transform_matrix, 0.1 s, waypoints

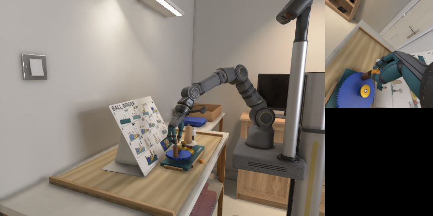R 374 437 126, 0 0 -100, 33 94 0, 10, tips 13 26 104, 20 49 105, 6 49 106. Base. Camera 68 1223 391, 42 -90 -15, -91 -42 1
matrix: -0.944 0.330 0.003 0.374 0.330 0.944 0.004 0.437 -0.001 0.005 -1.000 0.126; gripper: 0.010; thumb: 0.013 0.026 0.104; index: 0.020 0.049 0.105; middle: 0.006 0.049 0.106
base: 0.000 0.000 0.000

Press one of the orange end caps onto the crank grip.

matrix: -0.942 0.335 0.005 0.374 0.335 0.942 -0.001 0.437 -0.005 0.001 -1.000 0.124; gripper: 0.000; thumb: 0.014 0.036 0.101; index: 0.019 0.046 0.104; middle: 0.005 0.042 0.102
base: 0.000 -0.001 0.000
